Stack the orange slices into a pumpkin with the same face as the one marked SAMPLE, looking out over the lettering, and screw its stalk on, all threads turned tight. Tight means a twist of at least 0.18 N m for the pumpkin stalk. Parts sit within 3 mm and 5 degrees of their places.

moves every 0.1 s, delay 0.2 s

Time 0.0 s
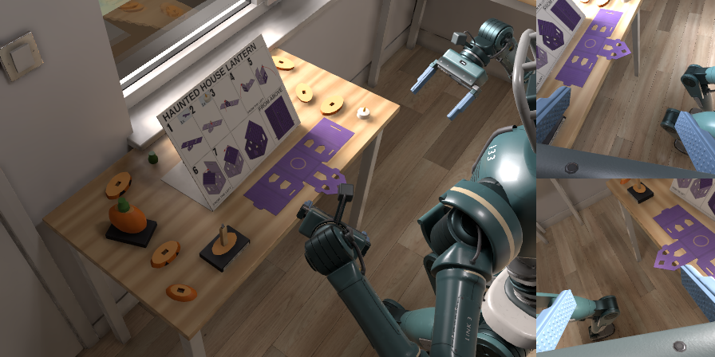C550 R598715493435560454444504583110e685736532 L533710405518566573586525456110e567711316

hold
B501499500
B503496501
B506491503
B509487504
B512483505
B514479506
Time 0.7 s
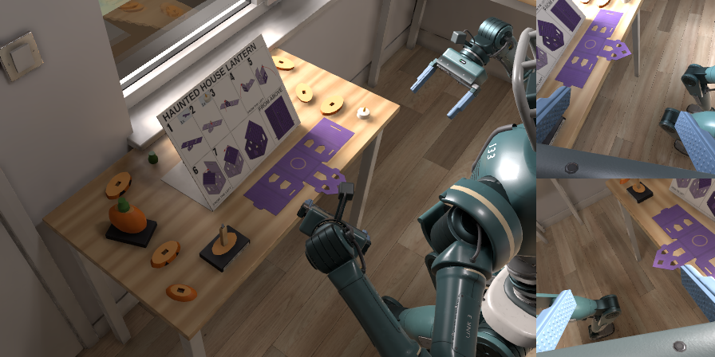C550 R599715495435560453444504583110e685736536 L534710407518566573587525457110e569711319

B517475508
B519472509
B521469510
B523467510
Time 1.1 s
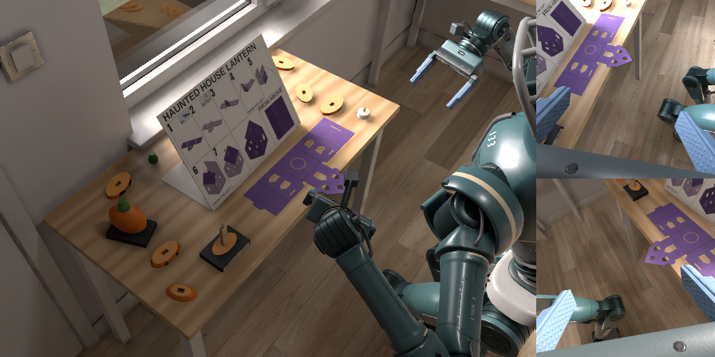C550 R600715505436560452442504582110e686736548 L537710415516566574587525458110e574711329

B525465511
B526463511
B526461512
B527461512
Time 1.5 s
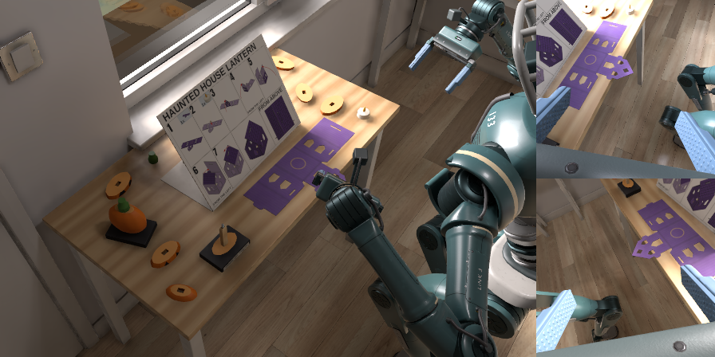C550 R602715520438560450440504580110e686736566 L542710429514566574589525461110e582711344

B527461513
B527461512
B526462512
B525463511
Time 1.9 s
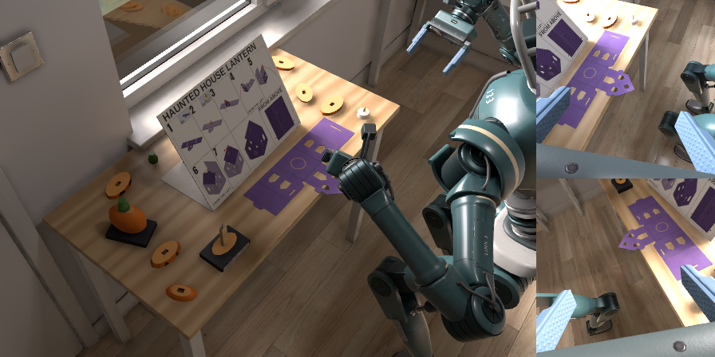C550 R604715538440560448437504578110e687736587 L547710444511566574590525464110e590711361

B524465511
B523467510
B521470510
B519472509
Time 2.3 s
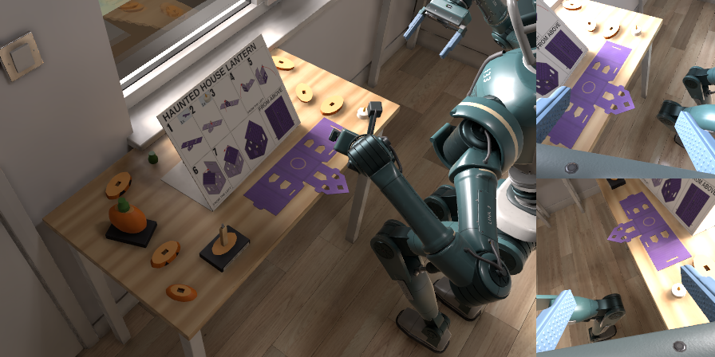C550 R605715554441560446435504576110e686736606 L551710459509566575591525467110e597711377

B517476507
B514479506
B511484505
B508488504
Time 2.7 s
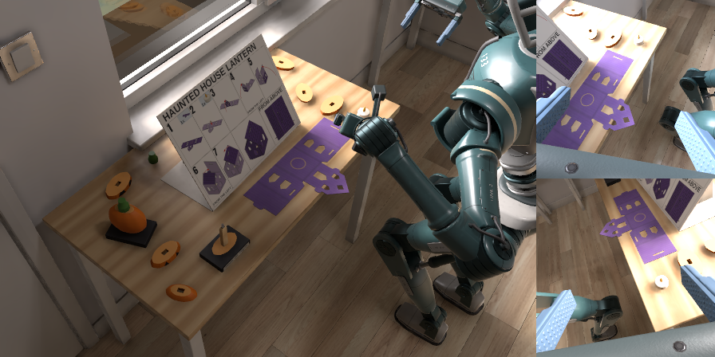C550 R606715567443560444433504574110e685736619 L554710470507566575592525469110e601711389

B506492502
hold
hold
hold
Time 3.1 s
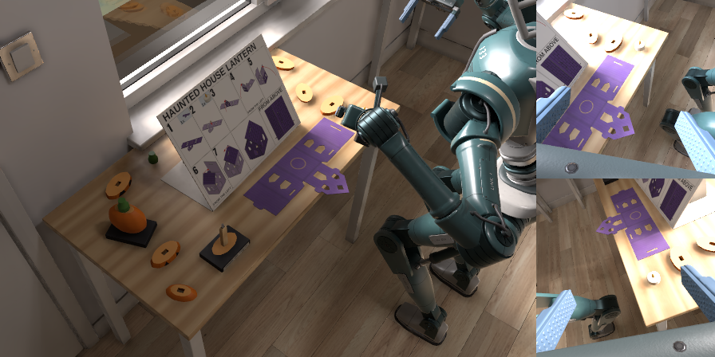C550 R606715572443560444432504573110e685736624 L555710475506566575592525470110e603711393

hold
hold
hold
L499500500
L498500501499500500500
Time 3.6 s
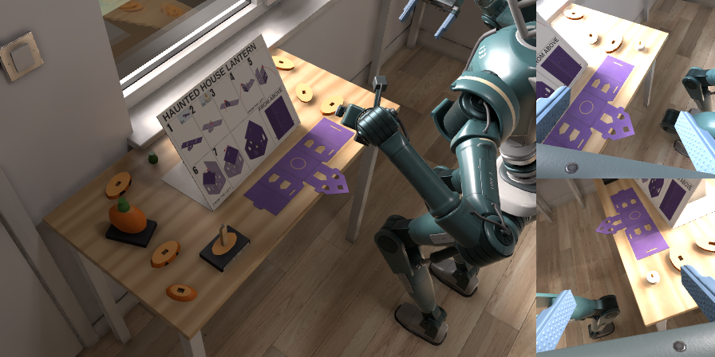C550 R606715572443560444432504573110e685736624 L555710474506566575592525470110e603711392

L495500502
L491499503498499499500e486498502
L488499505497499498500e482496502
L485498507496499498500e478494503
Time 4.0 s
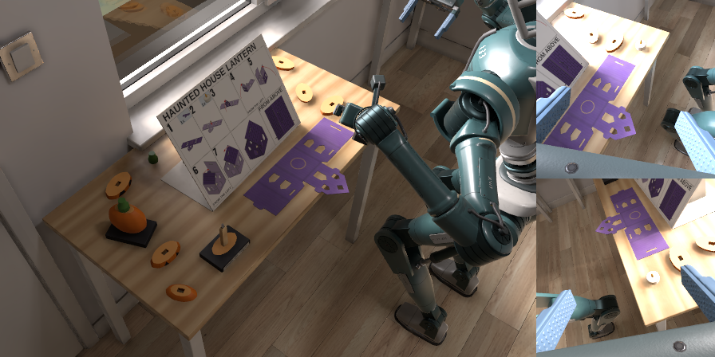C550 R606715572443560444432504573110e685736624 L553710475507567574592524470110e600710393

L482498509495498498500e472494506
L480497512494497499500e470493507
L478497515494497498500e466492510
L476496518494497498500e462490514
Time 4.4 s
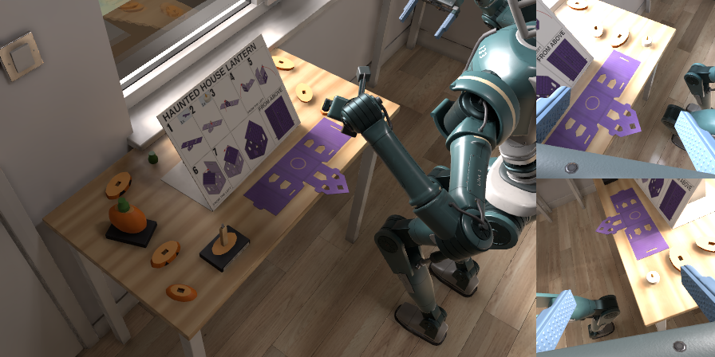C550 R606715572443560444432504573110e685736624 L546709479506572569594519471110e589707395

L474496521494497498500e461490517
L474496526493496498500e458490521
L474495530493495498500
L474496534493495498500
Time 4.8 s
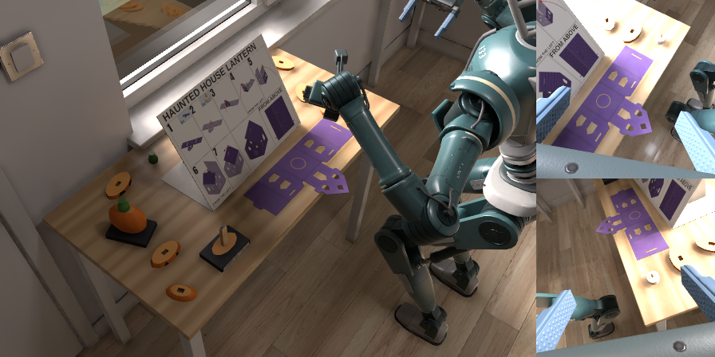C550 R606715572443560444432504573110e685736624 L535708488506578563596514474110e572703403

L475495538494495499500
L478496542494494499500
L480496546494493498500
L483497549495493498500
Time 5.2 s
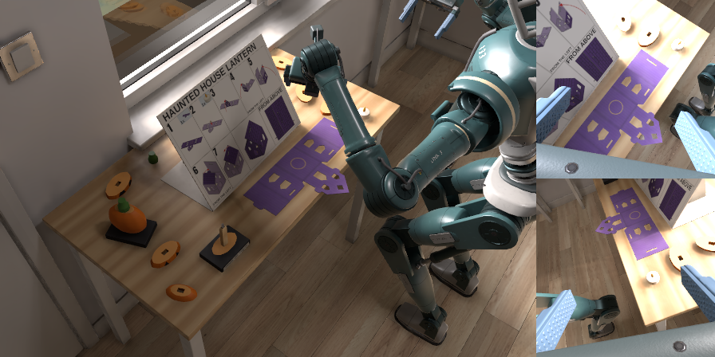C550 R606715572443560444432504573110e685736624 L525706503504584555598509480110e555698417

L487498552495493499500
L492499553495493499500
L495499554496493499500e477495553
L499500554497493499500e481499554
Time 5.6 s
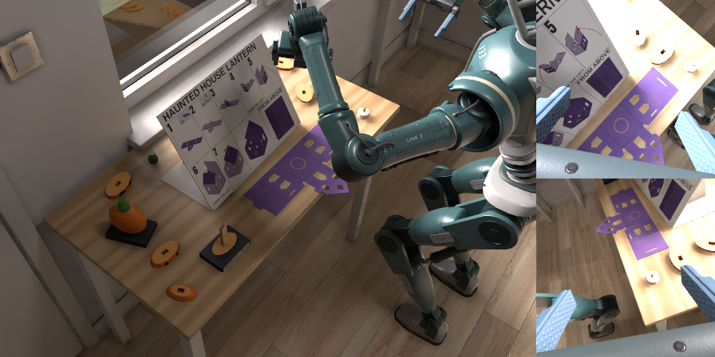C550 R606715572443560444432504573110e685736624 L520705525501588548599505489110e542694438

L503502554497493499500e486497553
L507502552497493499500e491497550
L510502549497494499500e494499550
L512503546498494499500e497500548
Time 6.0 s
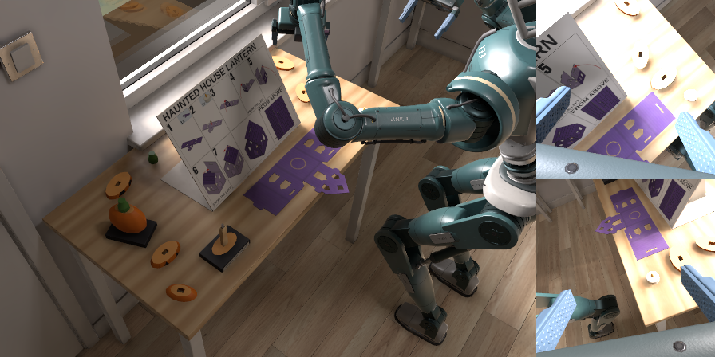C550 R606715572443560444432504573110e685736624 L521706547498590543600503499110e536693460

L514504543498494499500e500499544
L515505539498495499500e503500539
L515504535498495499500e504500536
L514504530499496499500e505501530
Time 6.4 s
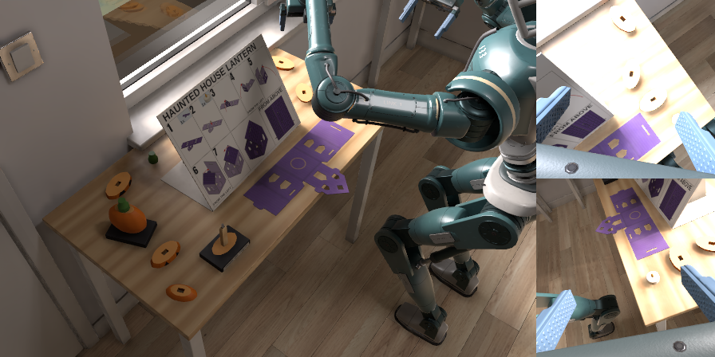C550 R606715572443560444432504573110e685736624 L527707565497592540600501507110e536693479

L514503525499496500500e505500525
L512504520499497500500e505502521
L510501516500498500500e504500515
L507502510e503502512
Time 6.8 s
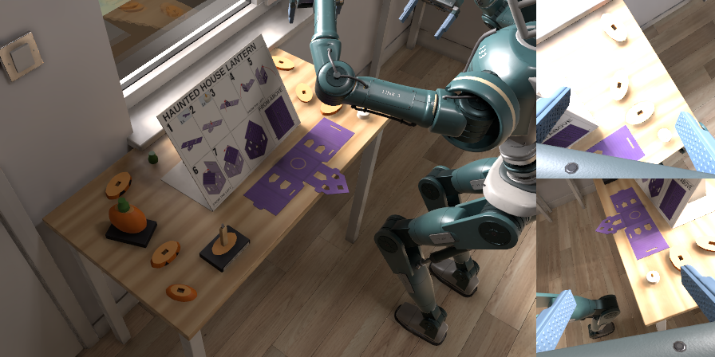C550 R606715572443560444432504573110e685736624 L533709577495593537599500513110e538693490

L503501506500499500500e502501507
hold
hold
hold
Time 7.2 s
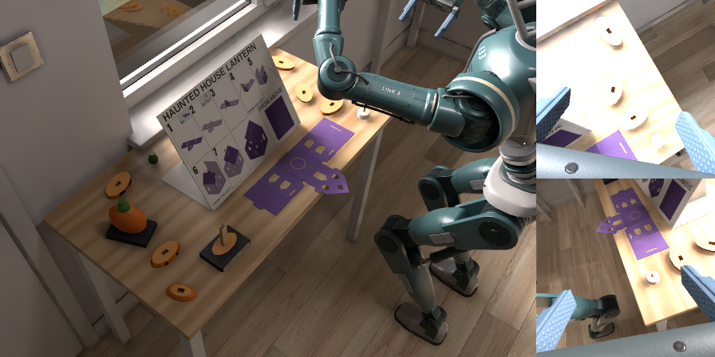C550 R606715572443560444432504573110e685736624 L534709580495593537599500514110e539694494

hold
hold
L501507499500500500476
L501517499
L500532500
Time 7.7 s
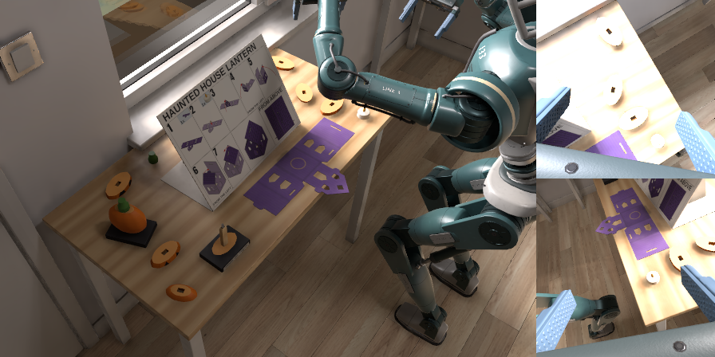C550 R606715572443560444432504573110e685736624 L535710579495593537599500514107e539694493

L499543500
L499551500
L500554500
L500555500
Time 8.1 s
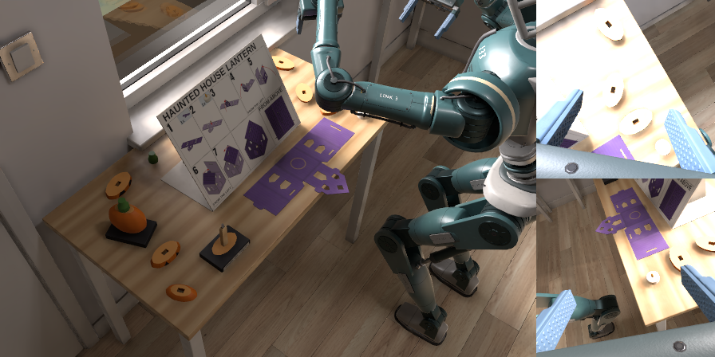C550 R606715572443560444432504573110e685736624 L535727579495593537599500514086e537703490

L500554500
L500554500
L500553500
L500552500
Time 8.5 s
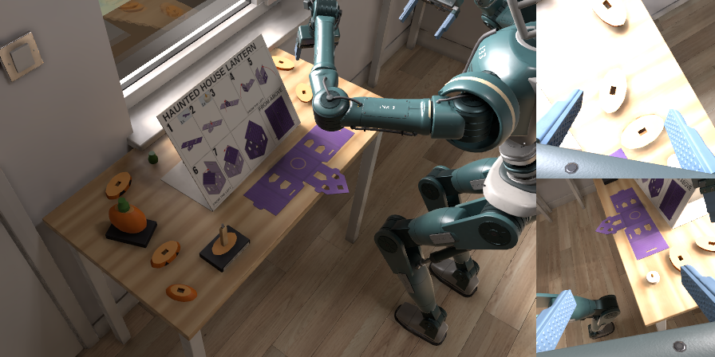C550 R606715572443560444432504573110e685736624 L535749579495593537599500514086e538714486

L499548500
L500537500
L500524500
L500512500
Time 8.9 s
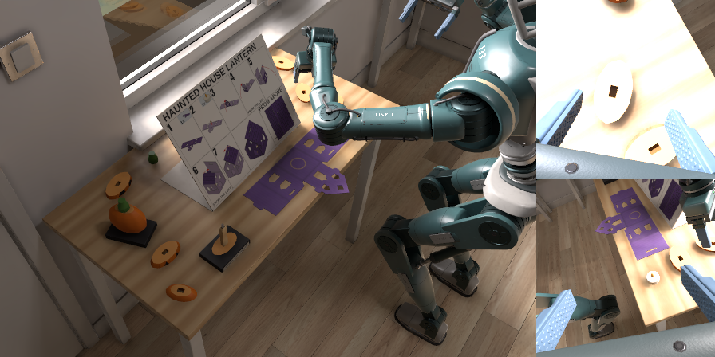C550 R606715572443560444432504573110e685736624 L535769579495593537599500514086e539723484

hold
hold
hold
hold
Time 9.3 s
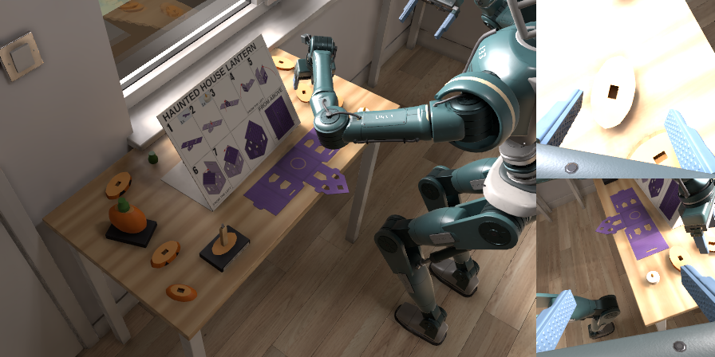C550 R606715572443560444432504573110e685736624 L535772579495593537599500514086e540724484

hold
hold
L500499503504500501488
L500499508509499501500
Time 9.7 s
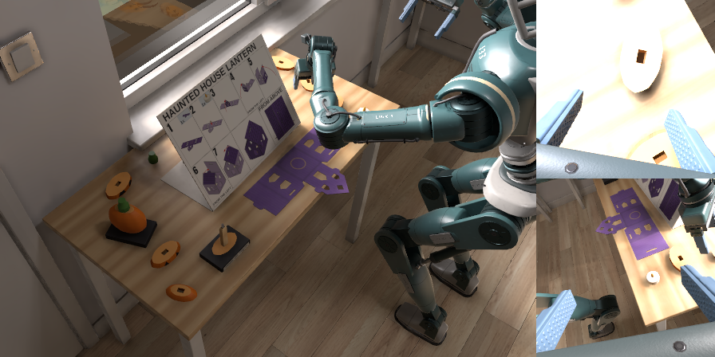C550 R606715572443560444432504573110e685736624 L535772579495593537599500514086e540724484

L500499514517499503500
L501498519524499504500
L501496521527498505500
L501495520527498505500
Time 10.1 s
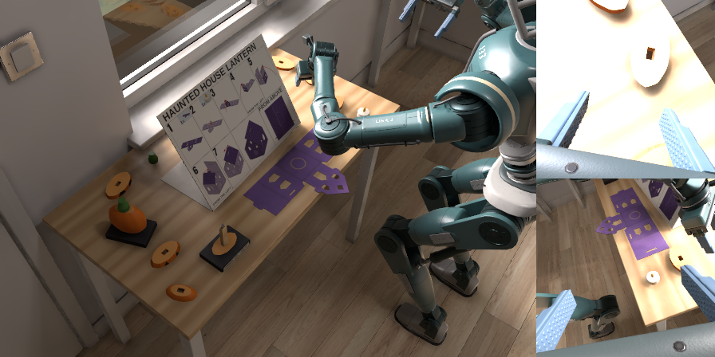C550 R606715572443560444432504573110e685736624 L535771585491582557599500515074e540729479

L501497516521499504500
L500499509514500503500
L500500505507500501500
L500500501
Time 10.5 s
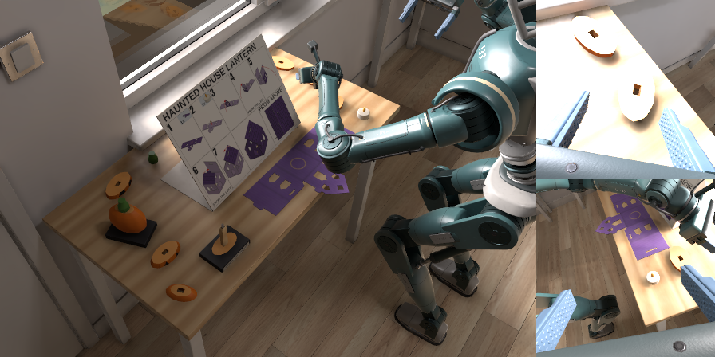C550 R606715572443560444432504573110e685736624 L536770591486561578599500517074e543736473

hold
hold
L502501507500500500491
L504503514
L506509522
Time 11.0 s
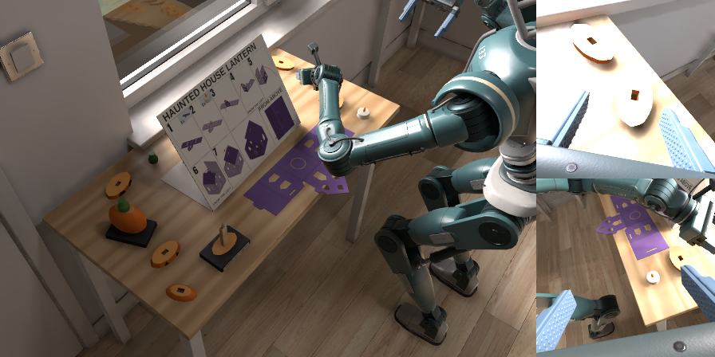C550 R606715572443560444432504573110e685736624 L536770591486559580599500517074e543737474

L505515526
L503520523500501500500
L500522516
L498518509
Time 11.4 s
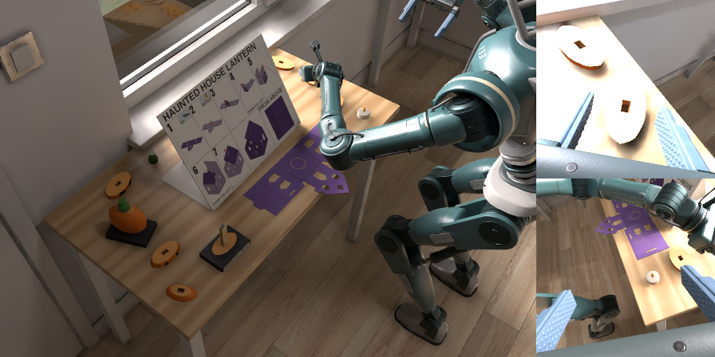C550 R606715572443560444432504573110e685736624 L538774601487559580599500517065e546740483

L499512506
L500506503
hold
hold
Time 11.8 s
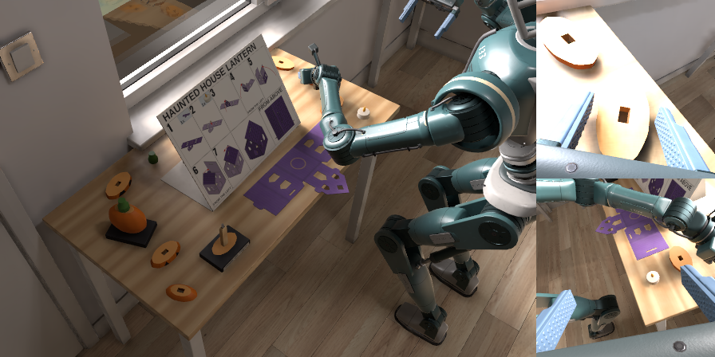C550 R606715572443560444432504573110e685736624 L537781605487559580599500516065e548742487

L499500500500500500483
hold
hold
hold
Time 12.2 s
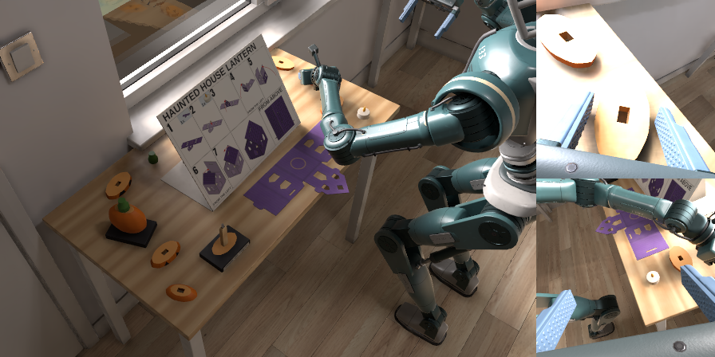C550 R606715572443560444432504573110e685736624 L537781605487559580599500516059e548742487

L500499500500500501494
hold
hold
hold
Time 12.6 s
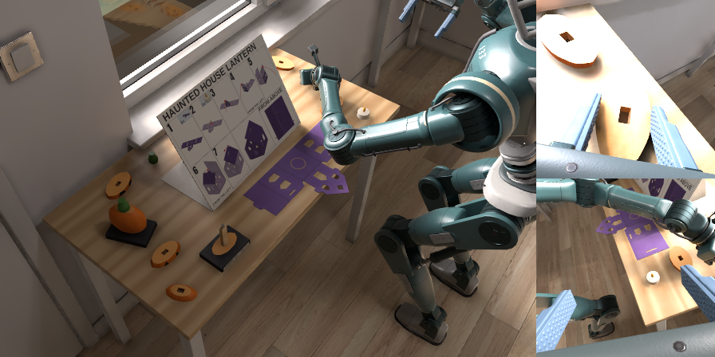C550 R606715572443560444432504573110e685736624 L537781605487559580599501516051e548742487

L501492499
L501482498
L500466496e490484495
L500454493500499499500
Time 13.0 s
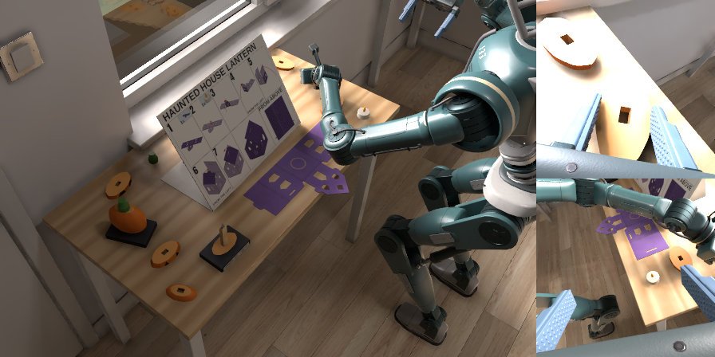C550 R606715572443560444432504573110e685736624 L537778604486558580599501516051e548741486

L498445488500497499500
L494444480500494500500
L483442464500486500500
L473443449500478500500e488478468
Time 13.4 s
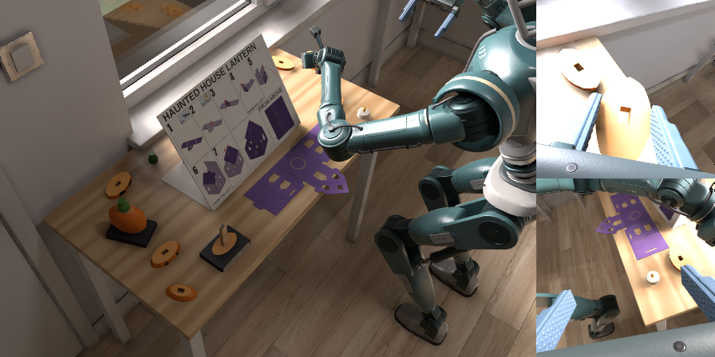C550 R606715572443560444432504573110e685736624 L536757599483559579598500521051e542733482

L467443437500473500500e489475464
L464444431500470500500e491473463
L464453429499469500500
L463464430499468500500
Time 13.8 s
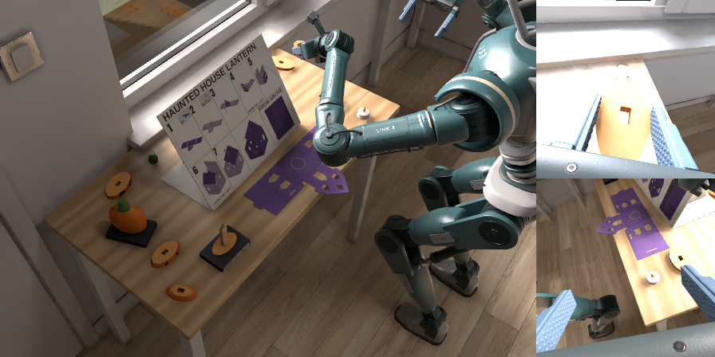C550 R606715572443560444432504573110e685736624 L524733575457559568585500553051e538723467

L463480432499468500500
L464492432500468500500
L465499432500469500500
L465501433499469500500
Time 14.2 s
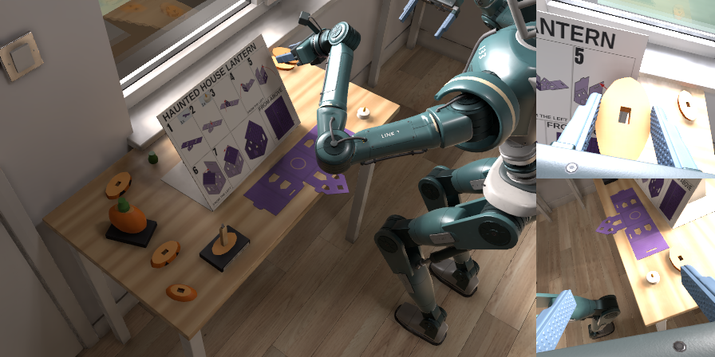C550 R606715572443560444432504573110e685736624 L508723547431559542553501585051e538717454

L466501433499468500500
L466502432499468500500
L467501432499468500500
L469501432499469500500e505491484
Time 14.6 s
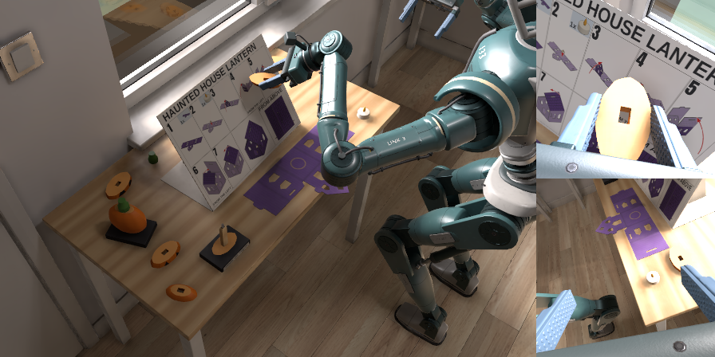C550 R606715572443560444432504573110e685736624 L494723519420559508511501599051e540715444

L470502433499469500500
L471503433500469500500
L471512434500469500500e504492489
L472523434499469500500
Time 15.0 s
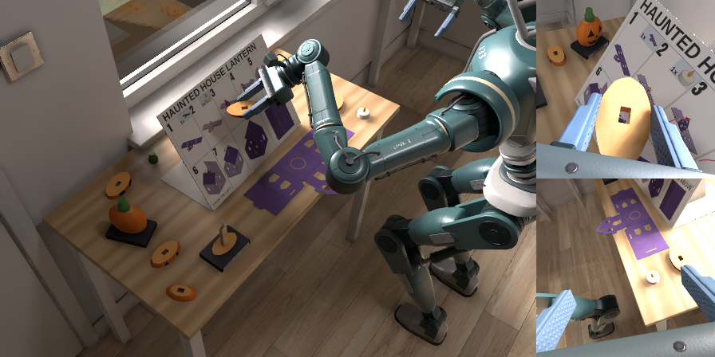C550 R606715572443560444432504573110e685736624 L481723491424559472467502594051e542712438

L474535437499470500500
L476543442499473500500
L482538456499479500500e500507503
L489526472500487501500e499500502
